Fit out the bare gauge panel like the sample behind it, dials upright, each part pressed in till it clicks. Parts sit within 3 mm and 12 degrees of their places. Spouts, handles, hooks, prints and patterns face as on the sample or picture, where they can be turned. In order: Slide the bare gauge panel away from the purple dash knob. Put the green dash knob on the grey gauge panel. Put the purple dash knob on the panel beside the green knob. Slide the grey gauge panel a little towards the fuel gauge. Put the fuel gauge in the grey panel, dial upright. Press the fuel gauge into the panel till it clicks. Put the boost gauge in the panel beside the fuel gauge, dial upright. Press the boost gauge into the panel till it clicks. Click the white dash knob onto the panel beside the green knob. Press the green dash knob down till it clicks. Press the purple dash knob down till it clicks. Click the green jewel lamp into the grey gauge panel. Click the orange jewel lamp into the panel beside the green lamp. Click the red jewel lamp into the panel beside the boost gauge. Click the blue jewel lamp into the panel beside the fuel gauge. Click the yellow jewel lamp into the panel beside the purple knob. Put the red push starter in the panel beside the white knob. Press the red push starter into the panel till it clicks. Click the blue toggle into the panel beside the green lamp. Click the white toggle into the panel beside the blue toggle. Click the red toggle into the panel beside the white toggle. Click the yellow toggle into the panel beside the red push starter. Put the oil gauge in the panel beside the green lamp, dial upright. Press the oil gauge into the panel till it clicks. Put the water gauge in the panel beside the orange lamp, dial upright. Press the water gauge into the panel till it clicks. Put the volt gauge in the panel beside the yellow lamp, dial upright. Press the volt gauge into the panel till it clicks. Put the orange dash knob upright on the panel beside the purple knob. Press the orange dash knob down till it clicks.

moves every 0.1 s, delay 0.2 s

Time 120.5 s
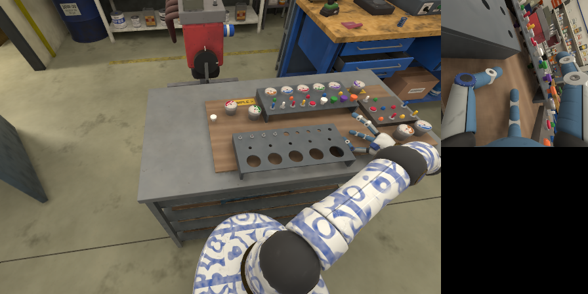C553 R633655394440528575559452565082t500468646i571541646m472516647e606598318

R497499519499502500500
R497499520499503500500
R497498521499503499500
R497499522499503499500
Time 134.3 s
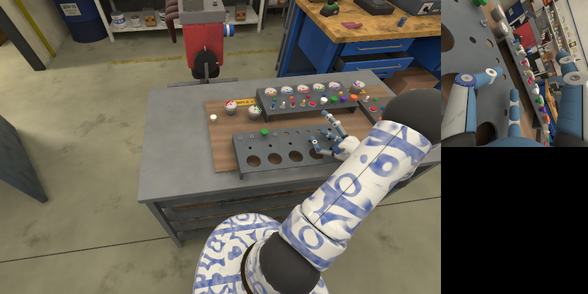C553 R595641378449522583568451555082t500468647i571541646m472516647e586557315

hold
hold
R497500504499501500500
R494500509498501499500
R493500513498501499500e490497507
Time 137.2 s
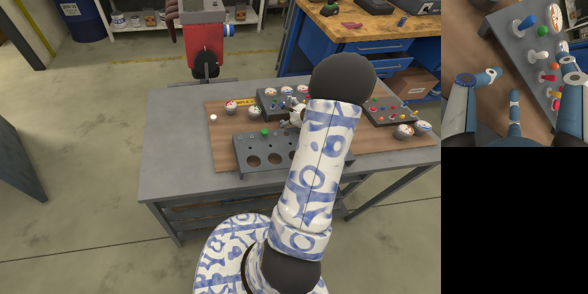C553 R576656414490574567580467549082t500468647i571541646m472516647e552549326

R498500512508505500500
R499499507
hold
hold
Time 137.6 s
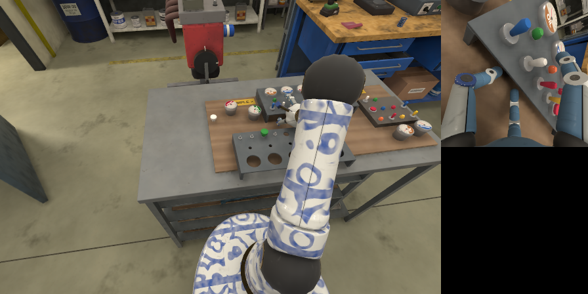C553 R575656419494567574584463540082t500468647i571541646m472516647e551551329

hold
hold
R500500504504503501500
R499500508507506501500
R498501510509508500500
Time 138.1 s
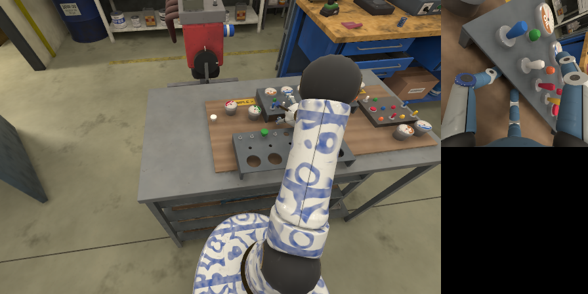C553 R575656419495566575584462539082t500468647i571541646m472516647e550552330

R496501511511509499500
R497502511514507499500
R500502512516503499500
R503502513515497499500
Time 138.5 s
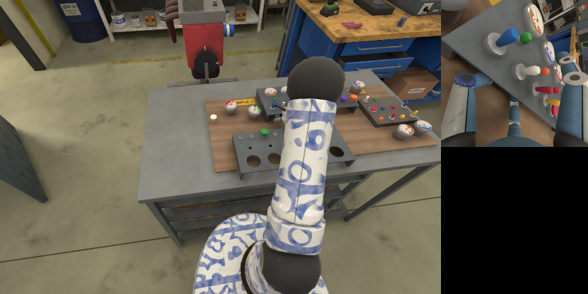C553 R574656425504552585588458522082t500468647i571541646m472516647e543557335

R503501514512492499500
R501501514508488500500
R500500514505487501500
R499500512504489501500
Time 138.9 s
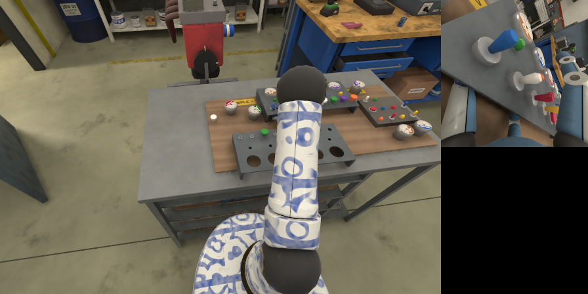C553 R574656430497537593586453521082t500468647i571541646m472516647e547565340

R498500509504493500500
R498500505502496500500
R499500502
hold
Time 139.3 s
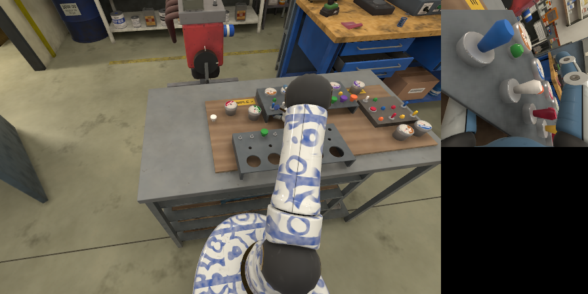C553 R573657435484532593583453530082t500468647i571541646m472516647e551570342

hold
Rt500504501m503498500
Rt500503501m503499501
Rt500504501m503499501
Rt500505500m503499501
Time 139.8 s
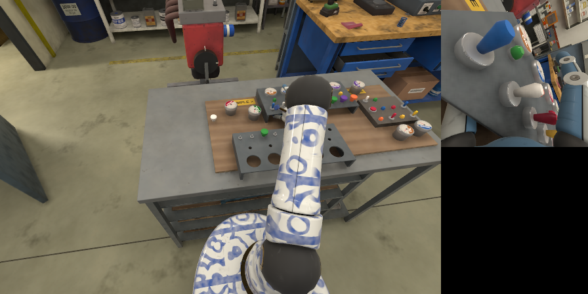C553 R573657435483532593582453531080t500469647i571541646m473515647e551570342

Rt500506500m504498500
Rt500506499m504497499
Rt500507499m504497499
Rt500505499m504497499
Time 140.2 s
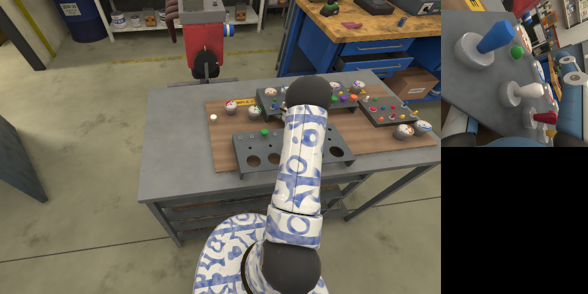C553 R573657435483532593582453531073t500475648i571541646m477514648e551570342

Rm504498499
Rt500504499m504498500
Rt500505499
Rt500506498m503496499
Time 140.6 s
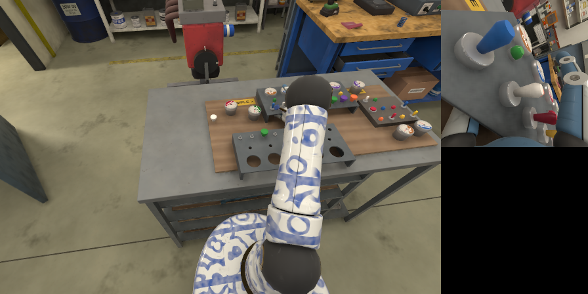C553 R573657435483532593582453531069t500479647i571541646m480513647e551570342

R500499499500501500500m504494498
R502499495499503500500m504493498
R503499490497506500500t500503498m504492497
R502499487496510500500
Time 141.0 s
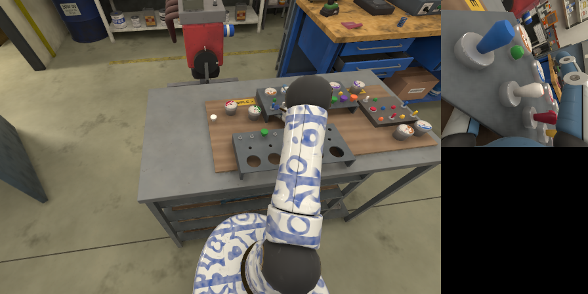C553 R573657434485533593583453530067t500482647i571541646m479513648e551569342

R500499486496513499500
R498499486493512499500
R497499486490510500500
R499498487486505501500
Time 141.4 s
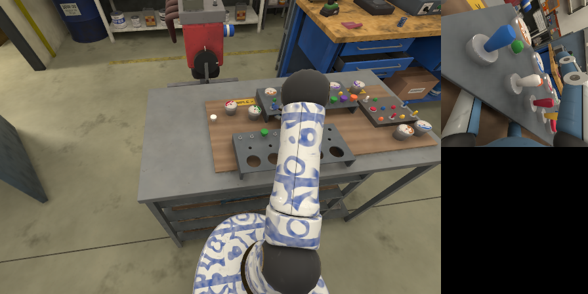C553 R574656429499538593586454520068t500481646i571541646m479511648e544563339

R500497488484499501500
R503496486484493501500
R505496484485489500500
R506497482486489500500e527486480
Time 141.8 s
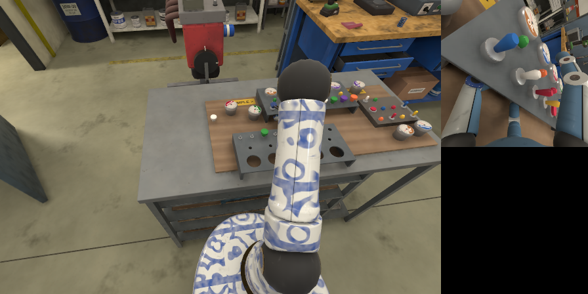C553 R574656423502556583587459526068t500481646i571541646m479511648e545554332

R505497481487490500500e523488482
R504494483489493499500
R503492486492495499500
R501487491495497500500
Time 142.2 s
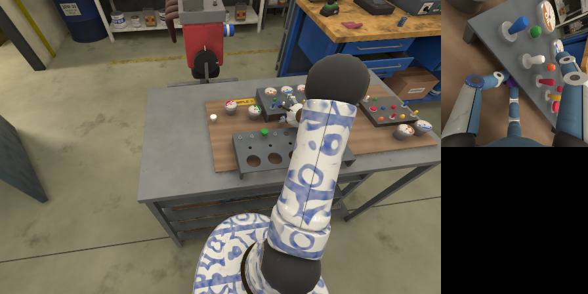C553 R576655415492571570582464545068t500481646i571541646m479511648e554548325

R501483496
R500482499
R499484500
R499486500
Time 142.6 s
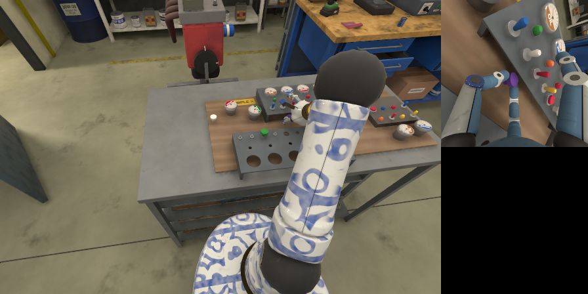C553 R577648412490575566580467550068t500481646i571541646m479511648e553544321

R500487500
R501492500
hold
hold
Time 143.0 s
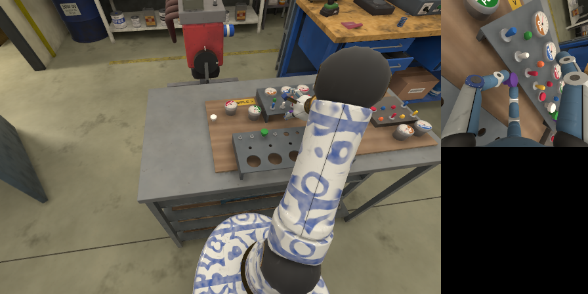C553 R577643412490575566580467550068t500481646i571541646m479511648e551542318

R496490497503492500500
R491480493506483500500
R484479486508476500500
R477485481510470501500
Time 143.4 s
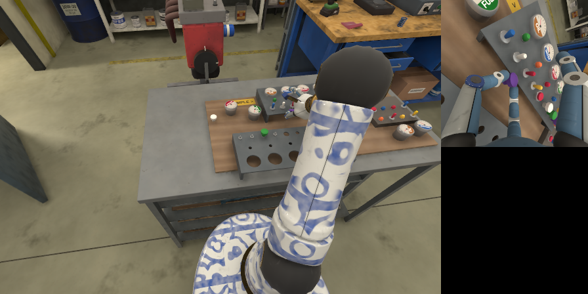C553 R576640411485573567576465555068t500481646i571541646m479511648e553541316

R473490478511467503500
R472494477510466505500
R470497477509466506500
R470499478509466507500
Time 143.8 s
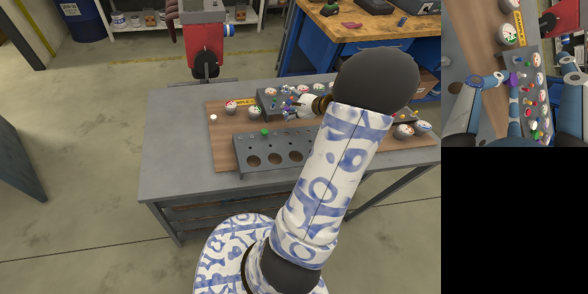C553 R565634403455563563547457577068t500481646i571541646m479511648e559541314

R470501477508466508500
R470502477507466509500
R469503478506466510500
R470505479504467511500
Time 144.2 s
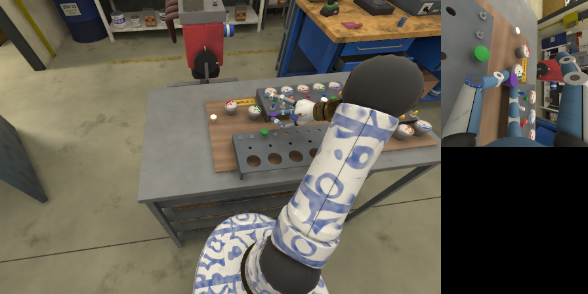C553 R549633391420549535506449586068t500481646i571541646m479511648e565548320

R473509482503469510500
R478512485502474509500
R487510491501485505500
R495506497500494502500
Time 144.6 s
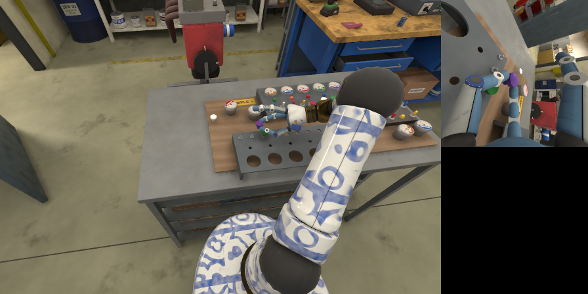C553 R538637382407535497477444580068t500481646i571541646m479511648e569560329

R499503499
R500502500
R500501500
hold
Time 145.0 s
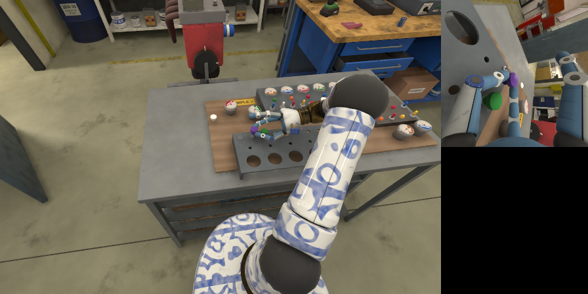C553 R537638381406534492473444578068t500481646i571541646m479511648e569562331

hold
R499504500
R499508500
R499509500
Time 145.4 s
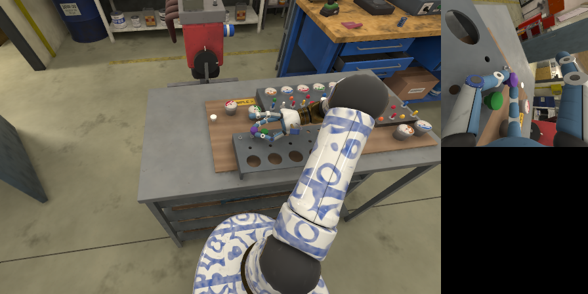C553 R536639381406534492473444578068t500481646i571541646m479511648e569563332

R500508500
R500505500
hold
hold
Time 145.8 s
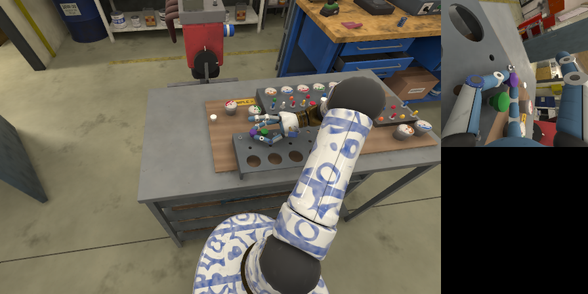C553 R536643381406534492473444578067t500481646i571541646m479511648e570565333

Rt500499501m506500498
Rt500496499m498503499
Rt500497499
Rt500497499m496500500
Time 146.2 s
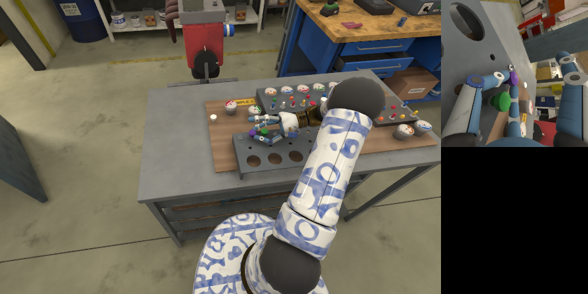C553 R536643381406534492473444578067t500480646i571541646m481511647e570565333

Rt500496499m495501500
Rt500494500m496502500
Rt500493501
Rm498502500
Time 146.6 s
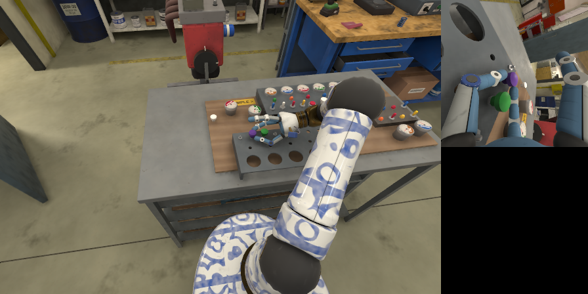C553 R536643381406534492473444578075t500474645i571541646m475513646e570564333

hold
hold
Rm500501500
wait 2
R501487499500501499500t500481500i471484500m484510500
R504477496500502496500t500475500i476486500m479512500
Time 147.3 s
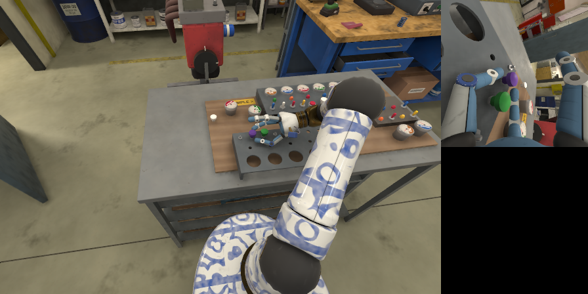C553 R536643381406534492473444578079t500470646i571541646m474515647e570564333

R509479491500504491500t500473500i486492499m476514500
R514487487500505486500t500478500i506503499m480512500
R517493485499506483500t500481500i513508499m482510499
R517495484498507482500t500482500i515509499m483510499
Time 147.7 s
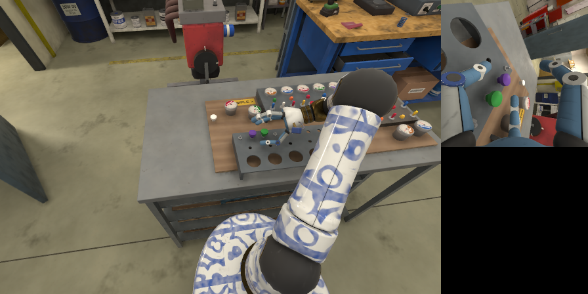C553 R540635378411545498471447580101t500441647i551529647m450529647e566553325

R517496484498507483500t500485500i515509499m484509499
R517497484497507483500t500489500i511506500
R517498485497507482500t500494500
R517498485496507482500
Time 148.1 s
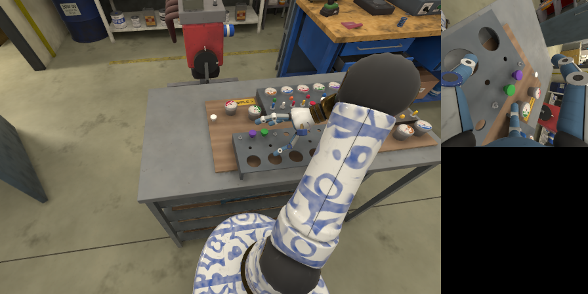C553 R548634371426567506468457584142t500421647i569540646m430540646e560542314

R517499485496506483500
R517500485495506483500
R517500485494507483500
R517500485494507483500
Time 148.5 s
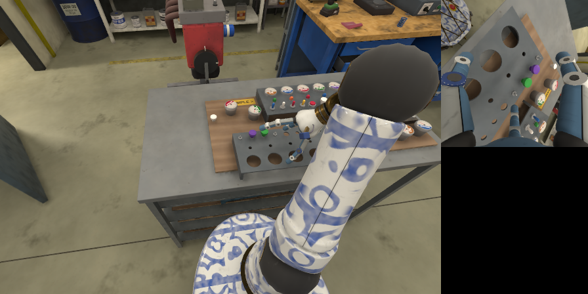C553 R558634364449585508468472590142t500418647i571541647m429541646e553535305

R517501485494507483500
R516503486494507483500
R516505486493507484500
R516507486492507484500
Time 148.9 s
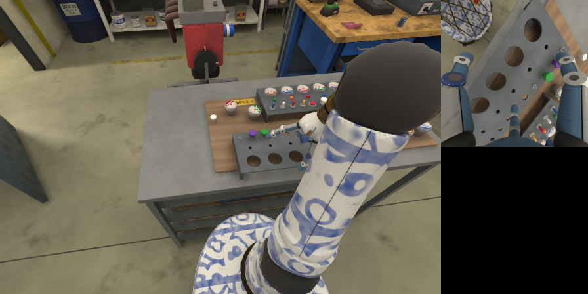C553 R566635358472596505473487595142t500418647i571541647m429541646e548531297

R515510488491507484500
R512514489491507484500
R508517493493506487500
R504518496494504490500
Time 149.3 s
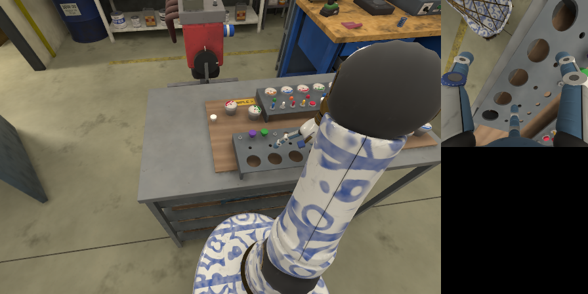C553 R572639353492600497481502598142t500418647i571541647m429541646e544530297

R502513498496502494500
R500506500
hold
hold
